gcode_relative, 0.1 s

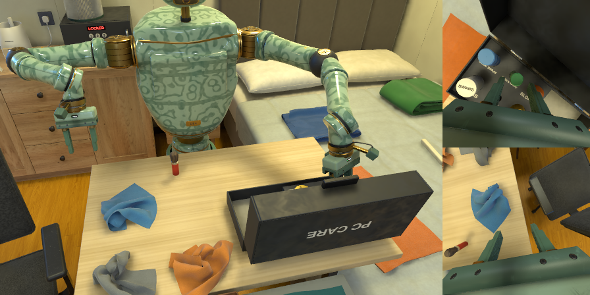R 402 -369 195, 27 0 -96, 1 -100 0, 60. L 673 365 129, 25 11 -96, 45 -89 1, 48. Base. Camera 1304 -125 811, -79 16 -59, 20 98 0

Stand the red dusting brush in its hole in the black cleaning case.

T2 G91 G1 X-9.5 Y-7.4 Z7.1 A0.4 B-0.6 C-2.1 S51.9
